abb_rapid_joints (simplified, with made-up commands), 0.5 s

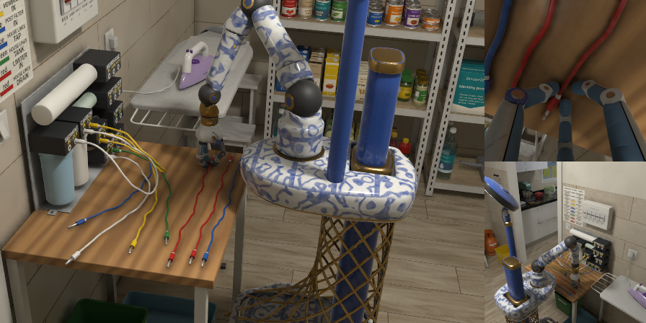R joints 49 44 29 130 115 -23 -145, 371 -133 15, -1 -1 -100, 100 2 -1, 21, tips 0 -19 147, 16 9 147, -16 10 147. Torso joints 582. Base. Camera -39 1747 1075, 14 -87 -48, -98 -18 4
MoveAbsJ [48.7,44.5,28.9,129.5,114.9,-22.7,-144.9], v10, fine, tool0;
g_MoveTo 21.3;
Set_thumb [0.0,-18.5,146.8];
Set_index [16.1,9.3,146.8];
Set_middle [-16.2,9.5,146.8];
Set_torso [582.5];
Set_base [0.0,0.0,0.0];

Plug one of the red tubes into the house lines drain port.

MoveAbsJ [48.0,45.1,28.0,129.3,113.9,-22.3,-144.0], v10, fine, tool0;
g_MoveTo 1.8;
Set_thumb [0.0,4.0,135.4];
Set_index [-10.9,-6.4,129.8];
Set_middle [9.9,-5.7,130.1];
